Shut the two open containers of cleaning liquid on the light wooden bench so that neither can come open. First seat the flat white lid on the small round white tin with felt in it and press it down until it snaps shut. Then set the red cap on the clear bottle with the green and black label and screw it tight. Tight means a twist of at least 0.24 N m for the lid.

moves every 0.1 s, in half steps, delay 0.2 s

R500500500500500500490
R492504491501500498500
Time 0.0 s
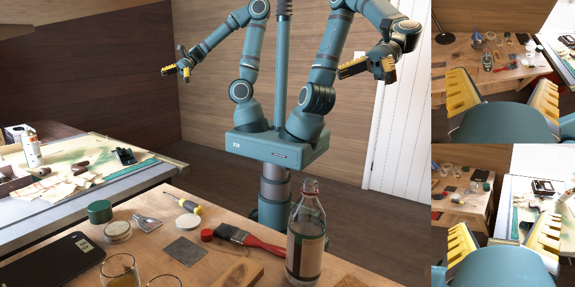C519 R452530565447546429416478549087e550464595 L590521428424546454448499585087e619463527

R479512479503500497500
R459520461507500496500
R441528446510500495500
R433534435511500491500
R431538428511498491500
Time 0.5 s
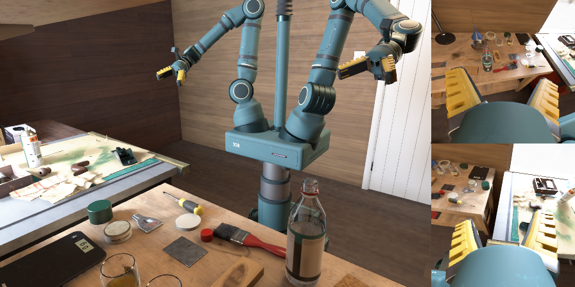C519 R446534558448550431415479548078e544463596 L590521428424546454448499585087e619463527

R435540423513500491500
R441544416515500490500
R454546414515500490500
R465548411513500489500
R478542423511500491500
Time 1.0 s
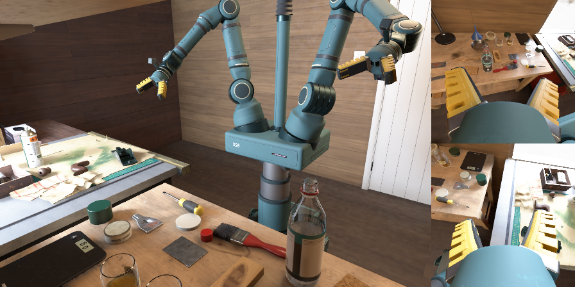C519 R428545538455563437412482545078e515463596 L590521428424546454448499585087e619463527

R491530445510500495500
R499520460507500496500
R500516463505500495500
R500518463505500495500
R500520463505500495500
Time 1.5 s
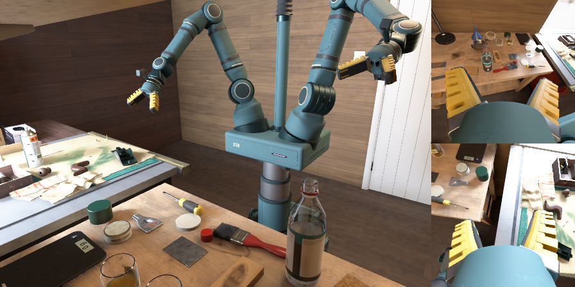C519 R424554521460572443411484543078e495467593 L590521428424546454448499585087e619463527

R505522462505500495500
R511522462505500495500
R512522460505500495500
R511522462505500495500
R517528455508500494500
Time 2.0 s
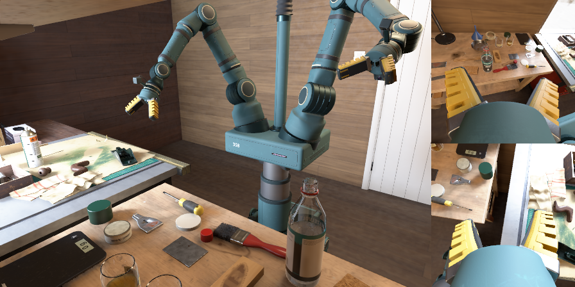C519 R426560510464577447410486541078e488469586 L590521428424546454448499585087e619463527

R527534443510500495500
R533536435510500495500
R544542425510498493500
R550546421511498491500
R553548417512500489500e526516389
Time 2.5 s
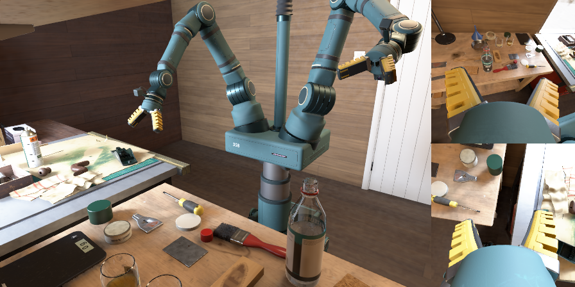C519 R431568497468582453409488540078e486470568 L590521428424546454448499585087e619463527

R557550417513500489500e537522384
R557548417513498491500e540528389
R555548418513498491500e540534395
R555548418511500491500e542540404
R557550417511500491500e545548407
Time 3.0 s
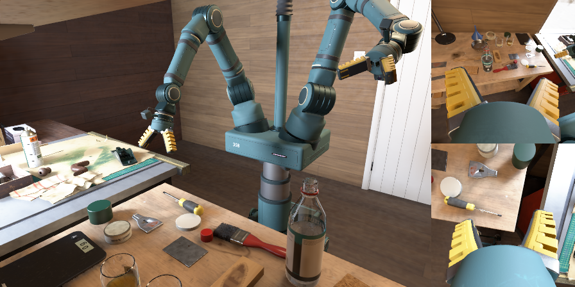C519 R447582472477590464408492538078e493476539 L590521428424546454448499585087e619463527

R555548418511498491500e543552415
R552546419511498491500e544558419
R554548420511500491500e547564424
R555548418511500491500
R549544424511498491500e537572438
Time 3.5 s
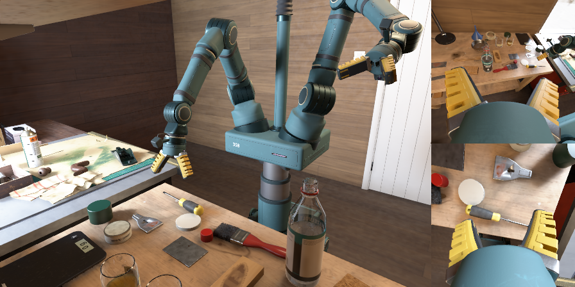C519 R461594452485595473407496536078e505489513 L590521428424546454448499585087e619463527

R548542428511498491500e539574443
R536532448508500494500
R524520465503500497500
R511510482501500498500
hold
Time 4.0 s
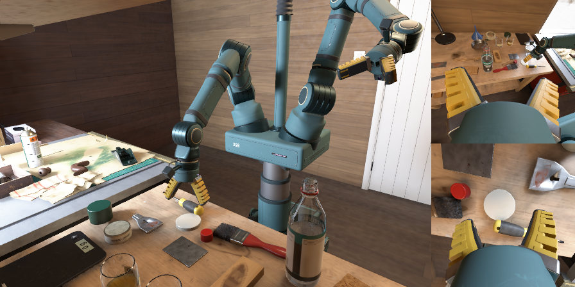C519 R475607431493598484407499536078e516508497 L590521428424546454448499585087e619463527

R500500500
hold
R500500500500500500497
R498508499505500497500
R497518497509500496500
R496530493516500494500
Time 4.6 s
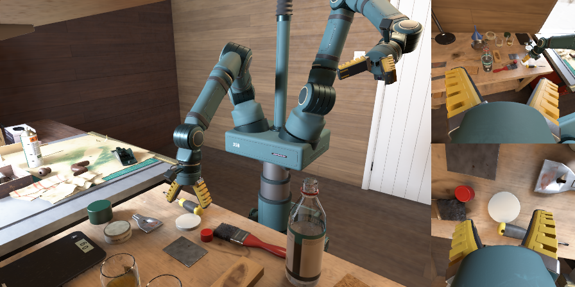C519 R475607430494599484407500536077e516511496 L590521428424546454448499585087e619463527

R498538493521500493500
R497542495516500494500
R497538497510500495500
R498532499505500497500
R500528500
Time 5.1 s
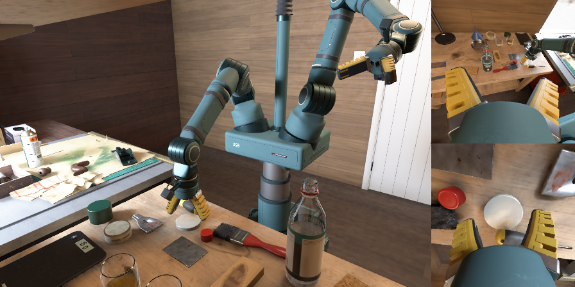C519 R475616428499600498407500536076e513523491 L590521428424546454448499585087e619463527

R501518498
hold
R500500500
R502500501500500500487
R500500500
R500500500
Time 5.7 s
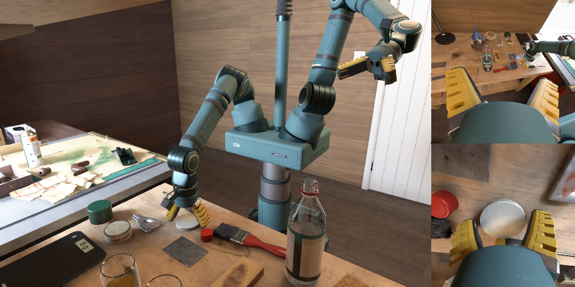C519 R475622428500600500407500536076e512529490 L590521428424546454448499585087e619463527

hold
hold
hold
hold
hold
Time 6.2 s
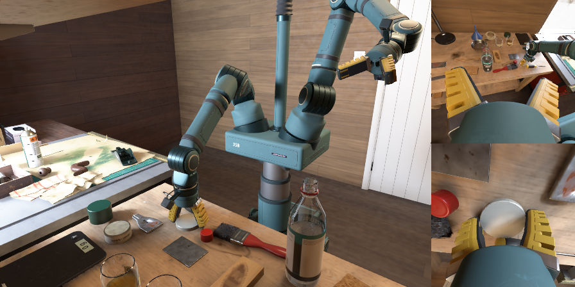C519 R475621428500600500407500536066e512529490 L590521428424546454448499585087e619463527

R491490489
R478476481496500501500
R463454485488502505500
R448436493483504508500
R430438497479506508500
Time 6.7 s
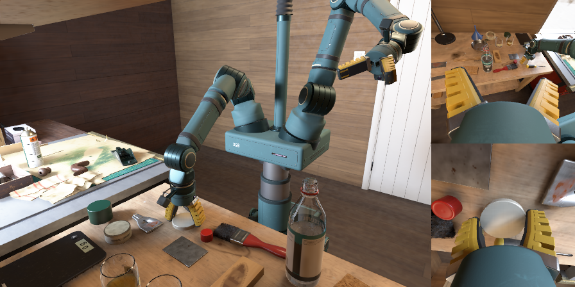C519 R471618425499600498407500536066e511529490 L590521428424546454448499585087e619463527

R411456497476506510500
R399478498476504510500
R396492499476504510500
R406496500478506510500
R415496500481506509500
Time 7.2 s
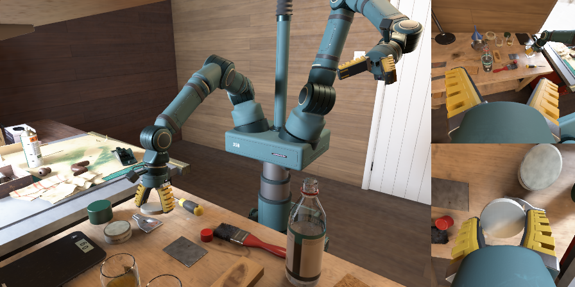C519 R449606425490597478408500540066e501520495 L590521428424546454448499585087e619463527

R435498500486504506500
R456500500491502504500
R479500500495500503500
hold
hold
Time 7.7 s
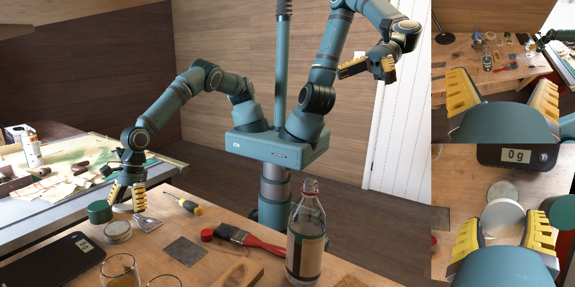C519 R431606425484592465410500543066e490523499 L590521428424546454448499585087e619463527

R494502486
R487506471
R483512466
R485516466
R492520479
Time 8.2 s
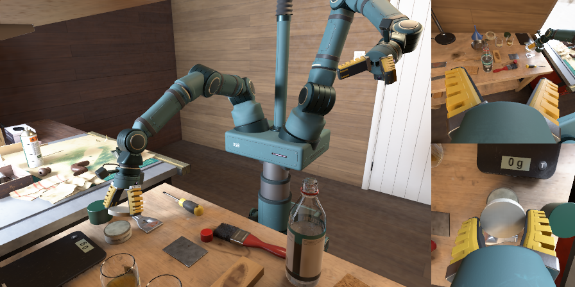C519 R429606421483592465410500543066e488528498 L590521428424546454448499585087e619463527

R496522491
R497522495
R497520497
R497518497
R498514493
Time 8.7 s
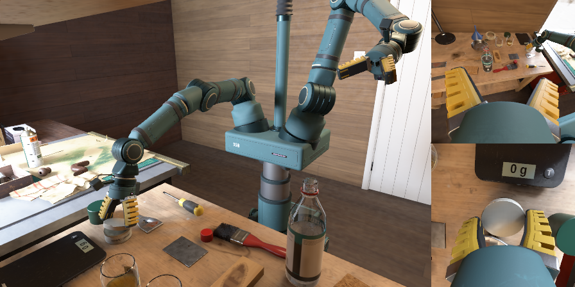C519 R427612417483592465410500543064e485540497 L590521428424546454448499585087e619463527

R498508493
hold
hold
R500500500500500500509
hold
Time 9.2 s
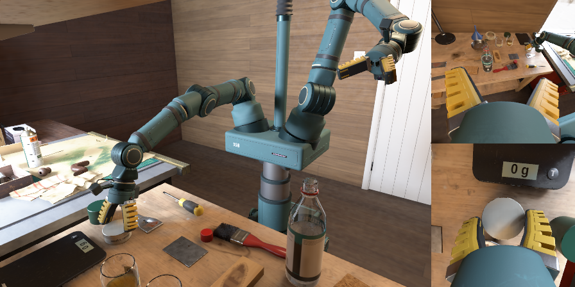C519 R427614415483592465410500543065e484545497 L590521428424546454448499585087e619463527

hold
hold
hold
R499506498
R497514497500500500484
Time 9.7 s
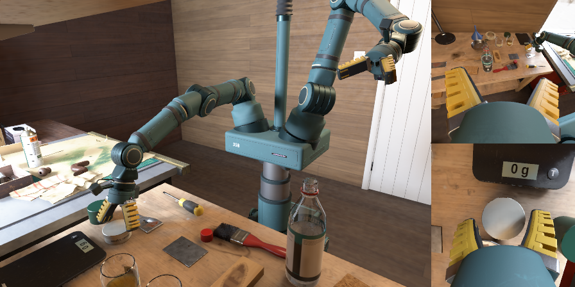C519 R427614416483592465410500543074e484545497 L590521428424546454448499585087e619463527

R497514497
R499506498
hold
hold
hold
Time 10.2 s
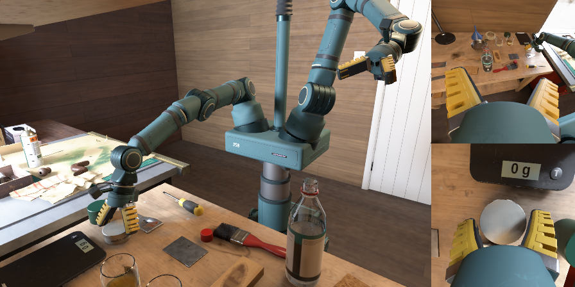C519 R426616415483592465410500543071e483549497 L590521428424546454448499585087e619463527

hold
R500504500
R500508500
R500512500
R500514500
R500518500
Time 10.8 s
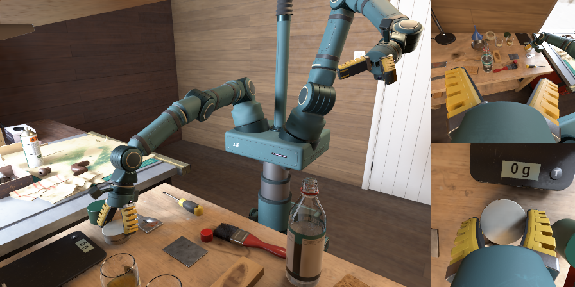C519 R426617415483592465410500543067e483549497 L590521428424546454448499585087e619463527

R500520500
R500520500
hold
hold
R498510499500502500510
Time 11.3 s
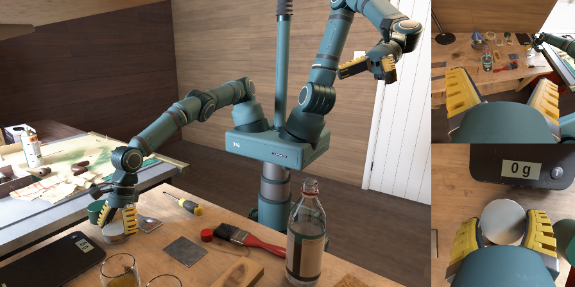C519 R426617415483592465410500543067e483550497 L590521429424546454448499585087e619463527

R498502499500502500511
R500502500
R500502500
hold
R498496499
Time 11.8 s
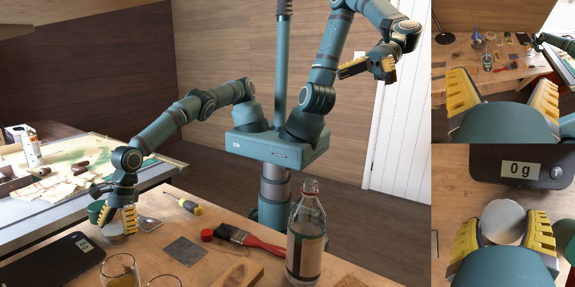C519 R426617415483592465410500544067e483549497 L590521428424546454448499585087e619463527

R499480502496498501500
R503458503491496502500
R513430506487494502500
R525416507482492503506
R553426503476492504500
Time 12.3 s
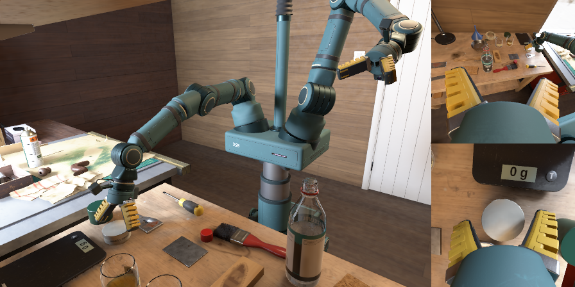C519 R426613415482591462410501543081e484542497 L590521428424546454448499585087e619463527

R582450498474490505500
R601474496473490507500
R608492494476490505500
R608500494478490504500
R606502493476490505500
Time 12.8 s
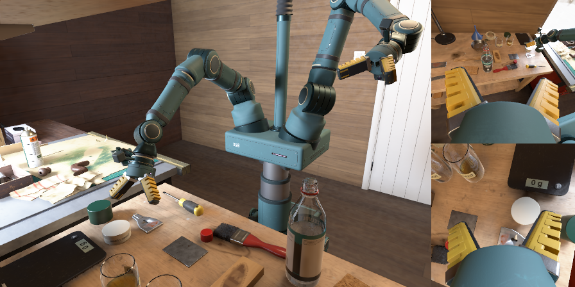C519 R443596415482579441406505534087e488511505 L590521428424546454448499585087e619463527

R607500491476492505500e438512536
R607496491476492505500e455524520
R609498490476490504500e467532507
R607500491474490503500e479536494 L498502499500500500467
R609500492474490505500 L483508495501502496500
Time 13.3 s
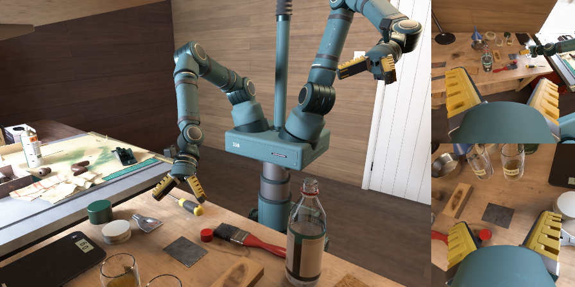C519 R470596414484564425404506526087e476510514 L590521428424546454448499585087e619463527

R609500492474490505500 L465518492503502490500
R611502490476490504500 L442530485506504485500
R607502489476490504500 L424536482507506481500
R608504485474490505500e535544458 L414542480508506479500
R604506478474490505500e547546453 L410546478509506477500
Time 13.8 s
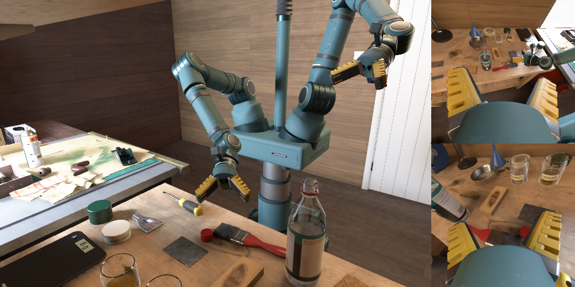C519 R501595411489544411401506515087e475519509 L585524427426551456449500586085e619462524

R604506465474490505500 L409550478509506476500
R597508453473490507500 L410550478509506477500
R584512447476492505500 L412552481509506477500
R572512444478492504500 L412556481509506476500
R548510456484494504500 L422552482508506479500
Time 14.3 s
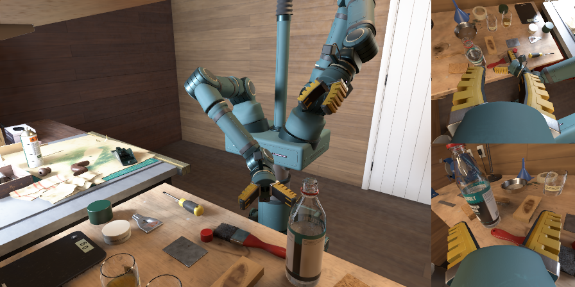C519 R532596403497519402400503504087e488533497 L558538421437570467456503590056e616463506

R527508472491496504500 L432548485507504483500
R513504485e519510493 L432550489507504481500
R504502493498498499500e512504495 L426558489509506477500
L421568484507506475500e437540409
L423570484507506477500e418536424
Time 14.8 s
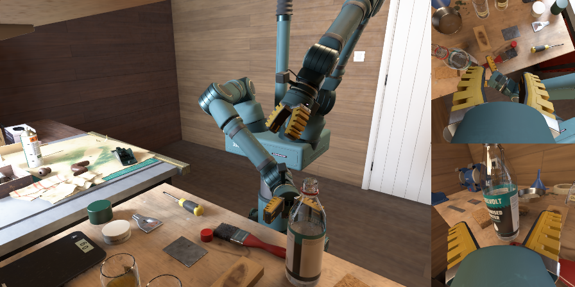C519 R544599393501506400400500499087e499544491 L537552417450583476462504592056e613470480

L426572491509506477500e403536439
L430576490509506477500e391538452
L431578488509506477500e385542465
R501500498 L434578491509506477500e382546475
L435580494509506477500e380552484
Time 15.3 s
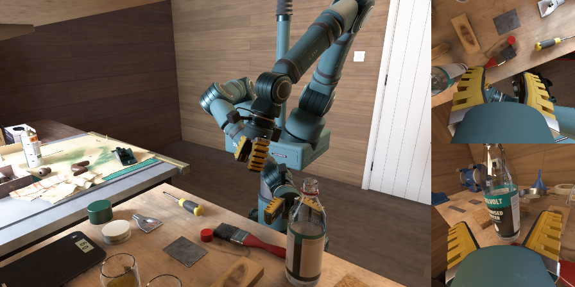C519 R544599392501505400400500499087e499544490 L516572413469594487469503595056e590481460

L435580494509508477500e381564487
L436580492507508477500e396576485
L442576492506506479500
R500500500 L454562495507504483500
L466544496505502489500
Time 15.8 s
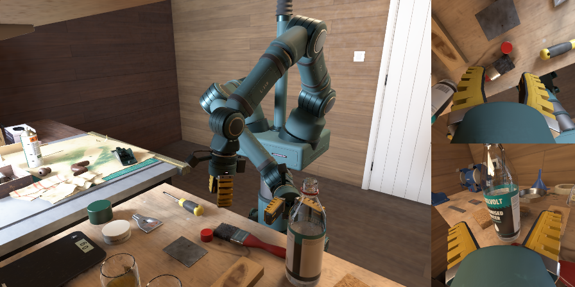C519 R544599392501505400400500499087e499544490 L497594411490599496476501597056e558498454

L480524496502502494500
L492510500
L500502500
hold
hold
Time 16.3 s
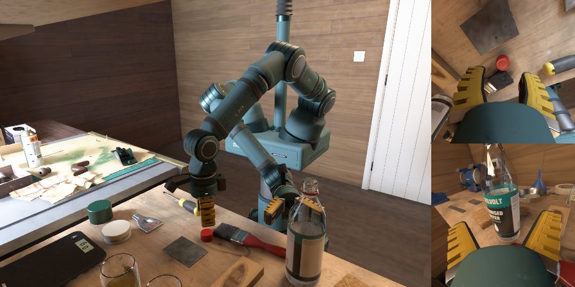C519 R544599392501505400400500499087e499544490 L489605410500600500479500598056e547511452

R499502483 L500520500500500500493
R499502466 L500540500
R500502456 L501552498
R500504450 L501554498
R500502450 L499550502
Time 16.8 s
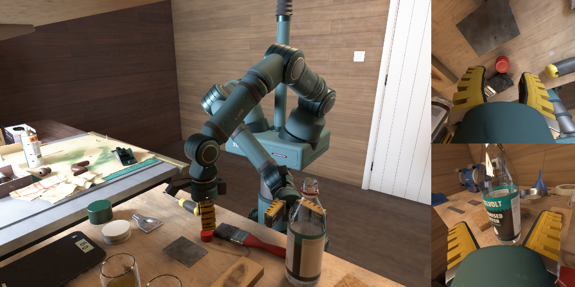C519 R544599389501505400400500499087e501545490 L489609410500600500479500598051e546513452

R501502454 L499538502
R500502463 L500518500
R502502470
R501502484
L500500500
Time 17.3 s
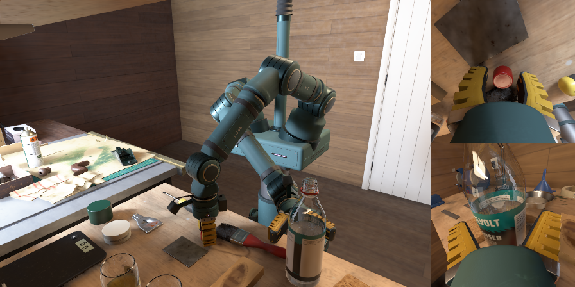C519 R544600376501505400400500499087e509553488 L489620410500600500479500598050e543520450

hold
R502500501500500500460 L500500500500500500460
R502500501500500500460 L500500500500500500460
R500500500500500500460 L500500500500500500460
hold
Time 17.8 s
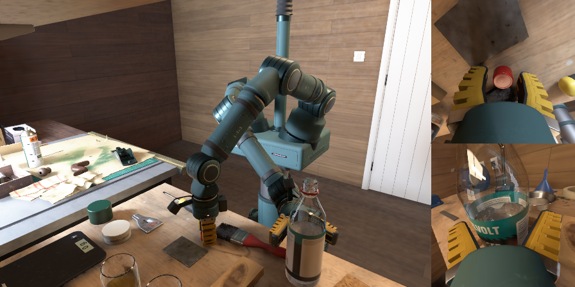C519 R544600374501505400400500499087e511554487 L489620410500600500479500598050e543520450

R500500500500500500460 L500500500500500500460
R500500500500500500460
R502500501500500500490
R500500500500500500490
R499500502500500500490
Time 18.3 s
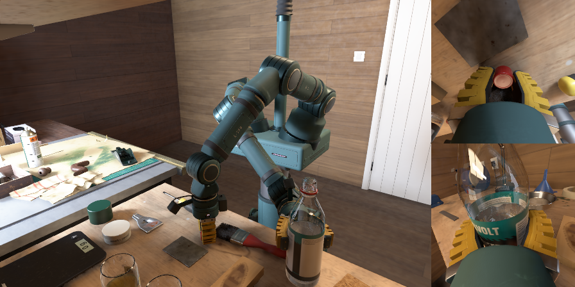C519 R544600374501505400400500499066e511554487 L489620410500600500479500598029e543520450

hold
R500500500
hold
hold
L502484499500498500500
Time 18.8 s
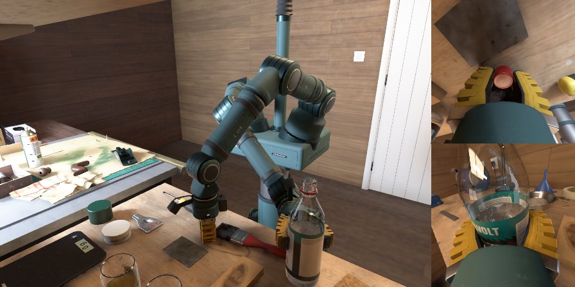C519 R544600374501505400400500499065e511554487 L489620410500600500479500598029e543520450

L505462497
L510436493500496500500e522460502
L518418488500494500500e532450503
L528410481501494498500
L538408476501494498500
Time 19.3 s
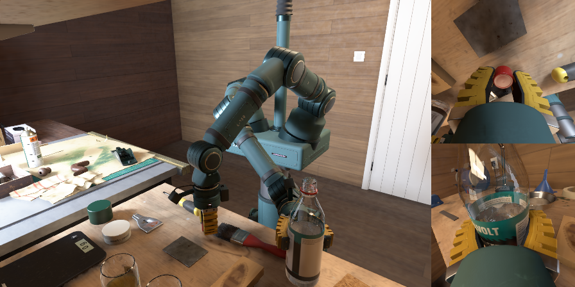C519 R544600374501505400400500499065e511554487 L491610409499600500476500597029e546515451

L543412473500494500500
L548412470500494500500
L549416468502492499500
L549416468501492498500
L549414466500494500500
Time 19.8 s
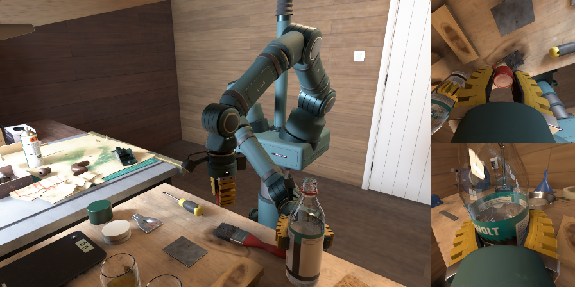C519 R544600374501505400400500499065e511554487 L502585402500600500471500596029e557500453

L549416468500494500500
L548418470500494500500e541476503
L551418469500494500500
L561432461501492498500
L571448454501492498500
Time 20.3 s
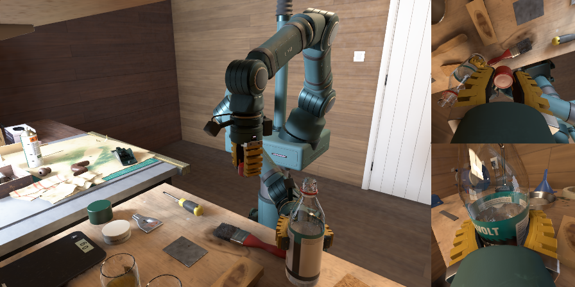C519 R544600374501505400400500499065e511554487 L516562393499600500465500594029e569491455

L579478448500492500500
L581500448500494500500
L569512455500496500500
L554516465500496500500
L538518476
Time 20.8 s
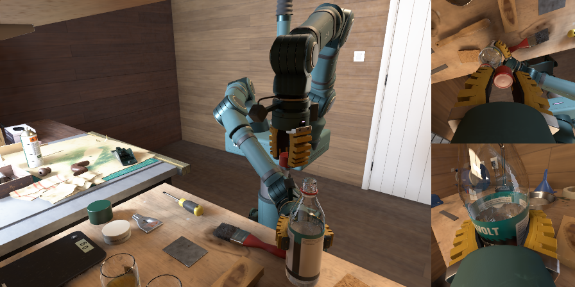C519 R544600374501505400400500499065e511554487 L534553381500600500459500591029e578490453

L528518483
L515512492
L505504497
hold
hold
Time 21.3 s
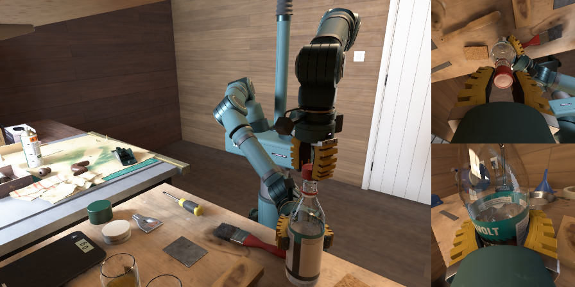C519 R544600374501505400400500499065e511554487 L544557375500600500457500590029e581493449

hold
L498504499
L498508499
L500510500
L502510501
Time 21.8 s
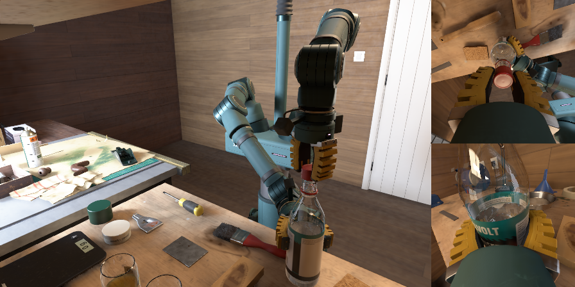C519 R544600374501505400400500499065e511554487 L544558375500600500457500590029e581493449

L500510500
L499510502
L499510502
L500510500
L500510500
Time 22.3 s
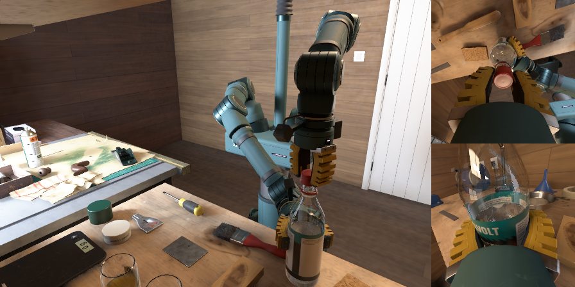C519 R544600374501505400400500499065e511554487 L544561375500600500457500590029e581493449

L500510500
L500510500
L500510500
L500508500
R500500500 L500500500
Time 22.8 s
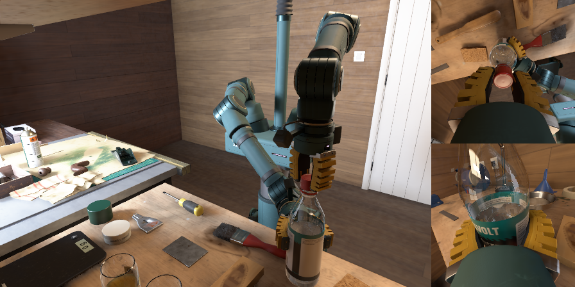C519 R544600374501505400400500499065e511554487 L544563375500600500457500590029e580494449

hold
hold
hold
hold
hold
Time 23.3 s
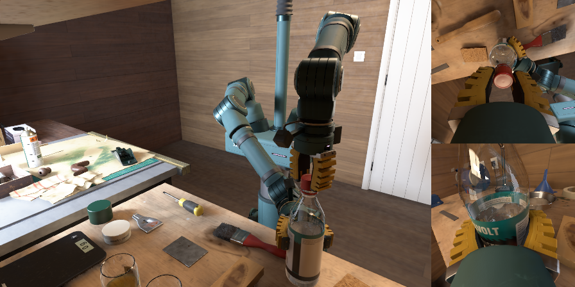C519 R544600374501505400400500499065e511554487 L544563375500600500457500590029e580494449

L500500500500508500500
L500502500500534500500
L500504500500562500500
L500504500500576500500
L500506500500582500500
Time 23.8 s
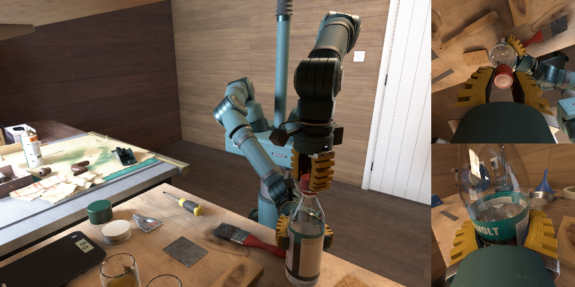C519 R544600374501505400400500499065e511554487 L544563375500600500474500596029e581494448

L500504500500586500500
L500504500500586500500
L500504500500586500500
L500504500500586500500
L500504500500584500500
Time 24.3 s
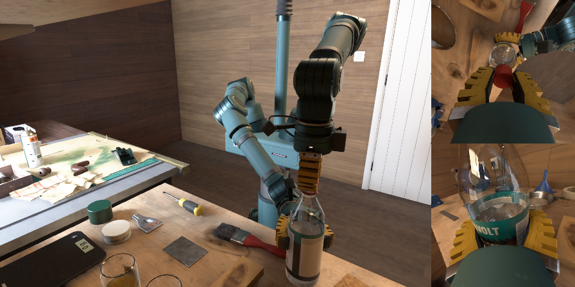C519 R544600374501505400400500499065e511554487 L544563375500600500550500587029e584495447

L500504500500584500500
L500504500500586500500
L500502500500584500500
L500502500502584501500
L500504500502586501500
